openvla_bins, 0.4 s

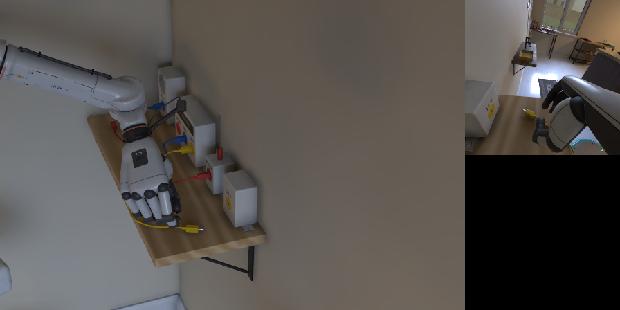R -123 142 1725, 36 81 46, 1 49 -87, 11, tips 24 43 155, 25 90 156, 9 61 105, -14 57 93, -30 56 85. Base. Camera 1050, 1 -85 -52

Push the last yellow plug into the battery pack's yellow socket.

130 128 128 129 129 129 21 128 128 128 128 128 128 128 128 128 128 128 128 128 128 128 128 128 128
